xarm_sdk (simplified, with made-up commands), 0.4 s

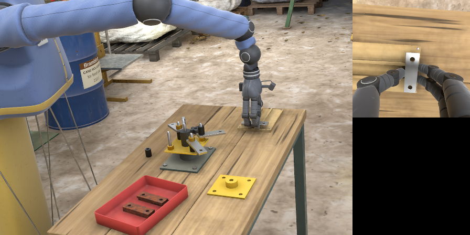R 908 5 34, 0 0 -100, -27 -96 0, 26, tips 0 -25 176, 15 24 178, -15 24 178. Base. Camera 976 -1810 816, -18 91 -37, 98 15 -12
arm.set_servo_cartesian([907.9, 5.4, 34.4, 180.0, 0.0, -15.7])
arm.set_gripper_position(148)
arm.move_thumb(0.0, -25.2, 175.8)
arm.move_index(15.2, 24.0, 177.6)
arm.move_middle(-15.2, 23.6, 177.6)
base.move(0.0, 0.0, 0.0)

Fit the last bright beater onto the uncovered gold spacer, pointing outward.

arm.set_servo_cartesian([908.4, 5.6, 43.8, 179.8, 0.1, -15.7])
arm.set_gripper_position(53)
arm.move_thumb(0.0, -5.6, 168.5)
arm.move_index(15.2, 8.2, 172.3)
arm.move_middle(-15.2, 8.2, 172.3)
